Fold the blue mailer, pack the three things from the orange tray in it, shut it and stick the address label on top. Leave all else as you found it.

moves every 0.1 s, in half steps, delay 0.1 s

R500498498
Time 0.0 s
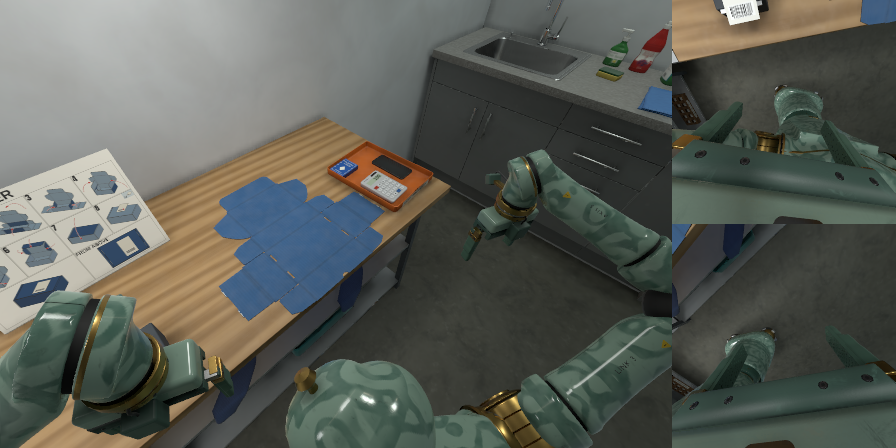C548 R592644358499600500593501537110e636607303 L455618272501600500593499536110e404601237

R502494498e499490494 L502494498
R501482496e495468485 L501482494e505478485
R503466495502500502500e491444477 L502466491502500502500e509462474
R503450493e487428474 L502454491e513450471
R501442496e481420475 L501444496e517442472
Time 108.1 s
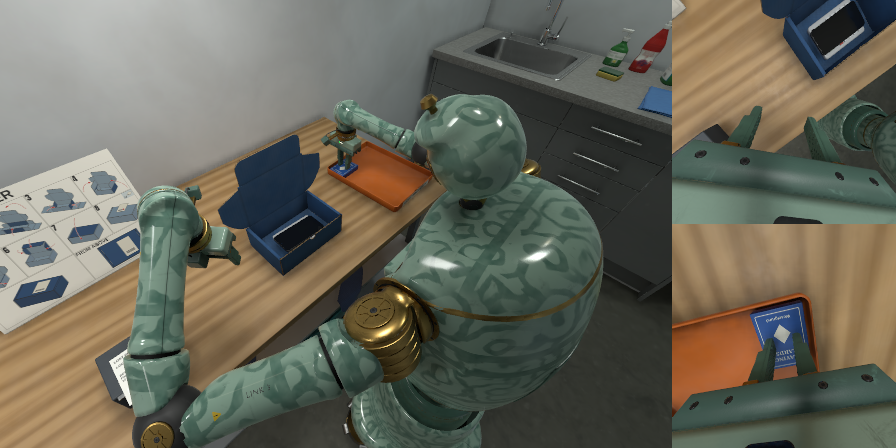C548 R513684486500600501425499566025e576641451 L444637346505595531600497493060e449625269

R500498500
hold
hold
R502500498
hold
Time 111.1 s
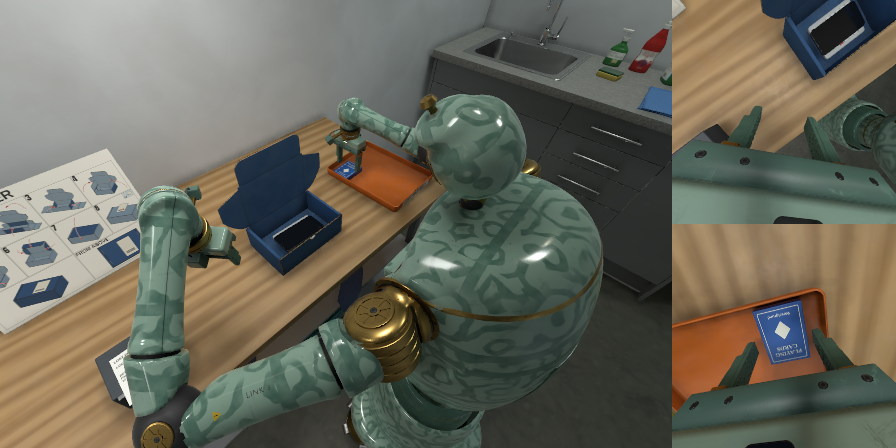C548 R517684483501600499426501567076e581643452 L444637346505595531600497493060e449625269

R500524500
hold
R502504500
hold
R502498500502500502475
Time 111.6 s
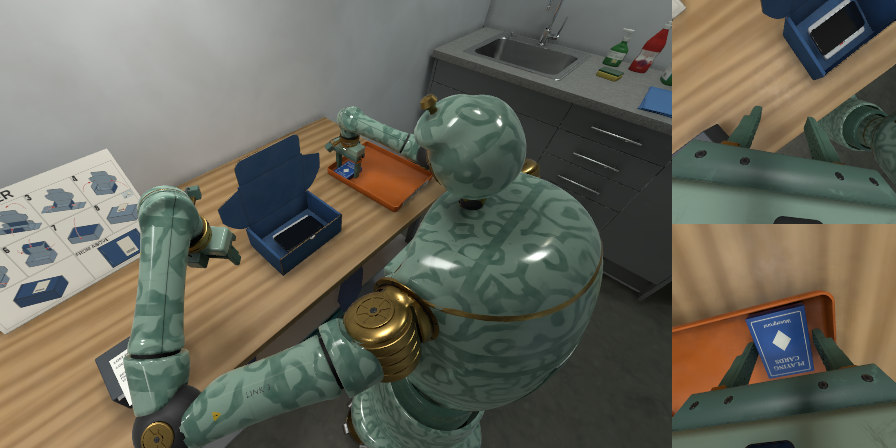C548 R517688483500600500426501567076e581645451 L444637346505595531600497493060e449625269

hold
R500498500500500500500
hold
R500496498
R502484498
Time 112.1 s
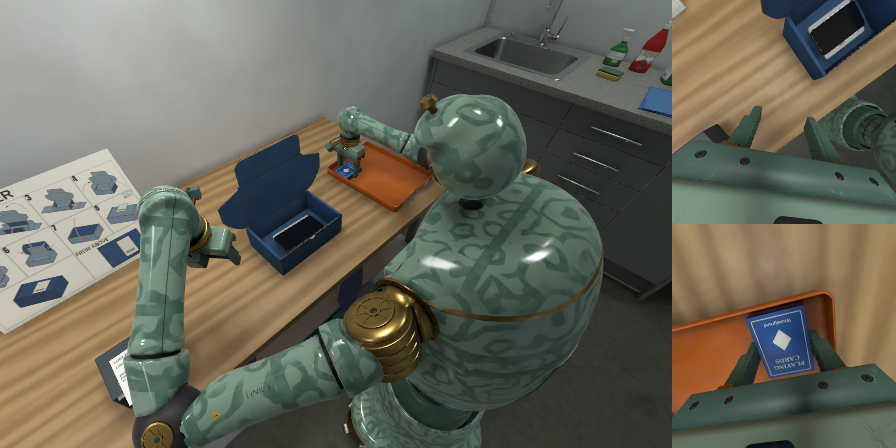C548 R516688483500600500426500567065e581645451 L444637346505595531600497493060e449625269

R502466500
R502438498
R502422498
R500442498
R500476500
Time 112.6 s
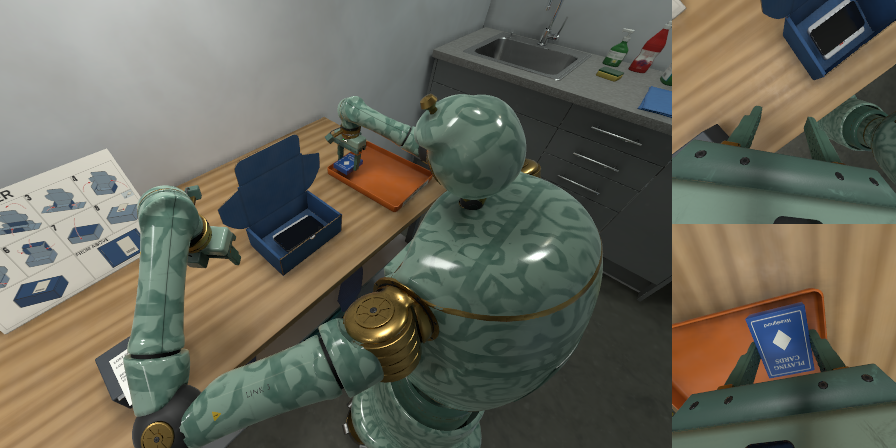C548 R517675483500600501426499567065e581638454 L444637346505595531600497493060e449625269

hold
hold
R508486460
R514476418
R520472396
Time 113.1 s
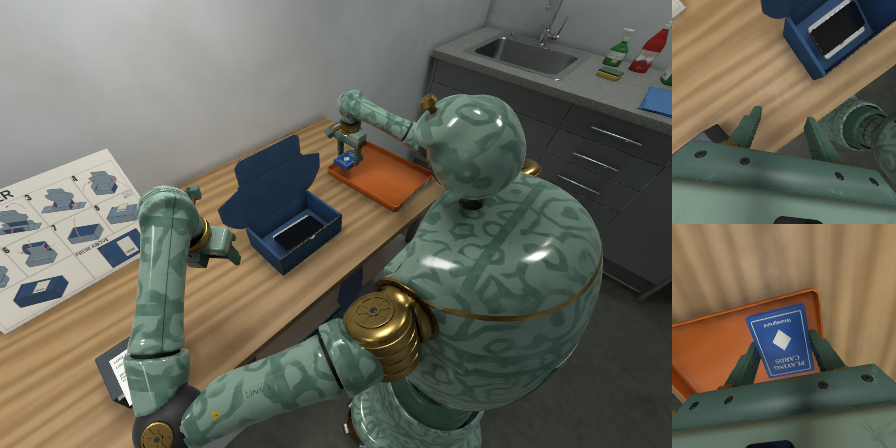C548 R517673478500600501426499567065e585637455 L444637346505595531600497493060e449625269

R520474396496502499500
R520474396
R518474396498502498500e514476509
R514474397498502498500e501476506
R504476399e486474503
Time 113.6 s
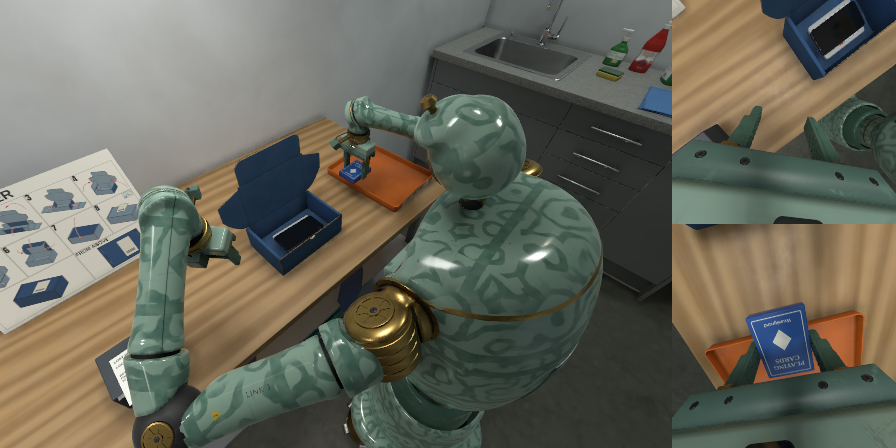C548 R522666451499600501427499568065e591632458 L444637346505595531600497493060e449625269

R475482407e456476495
R446490415498502498500e427484484
R427496423e413490475
R424496428e414494468
R424496428e415496462
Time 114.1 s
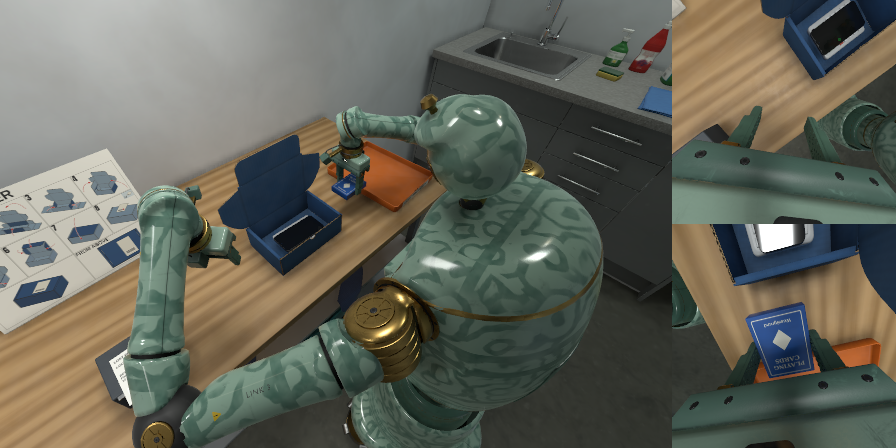C548 R511663429501600500428501569065e574628454 L444637346505595531600497493060e449625269

R424496428500502502500e416496456
R419500431
R416502435
R414506440
R417514443
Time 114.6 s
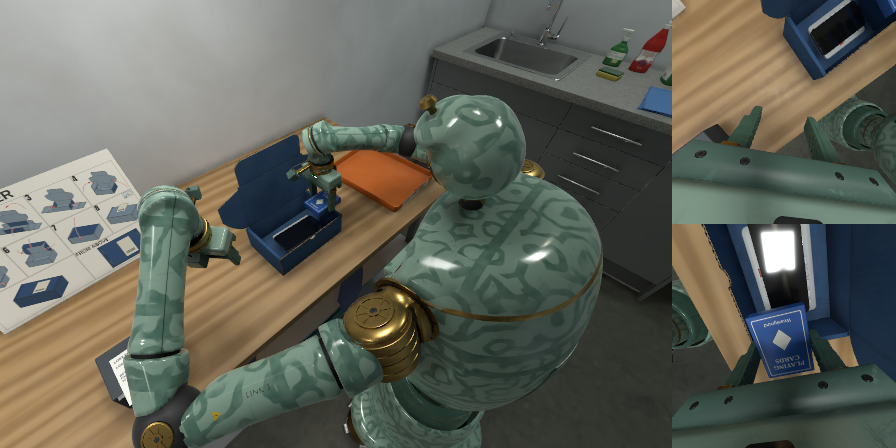C548 R491663411502600500428501569065e552626439 L444637346505595531600497493060e449625269

R432542455e448538433
R451566469e468558443
R475564487
R491546496
R500532500
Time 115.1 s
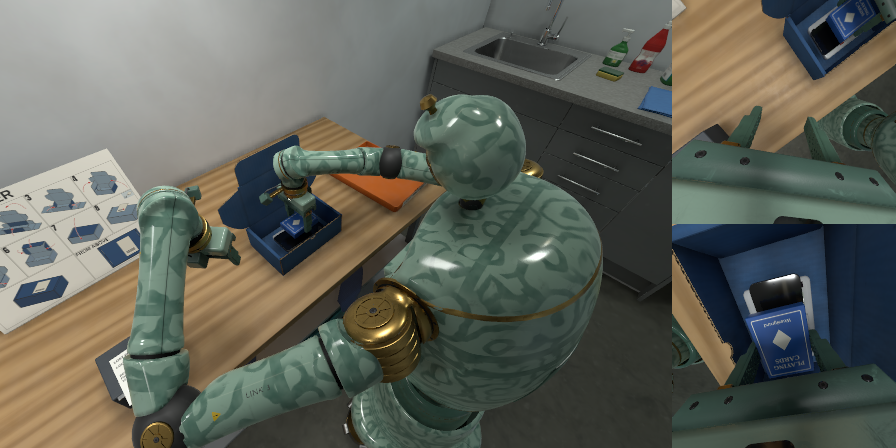C548 R478676403501600500428501569065e544636427 L444637346505595531600497493060e449625269

R502526500
R500520500
R500516500
R500508500
hold
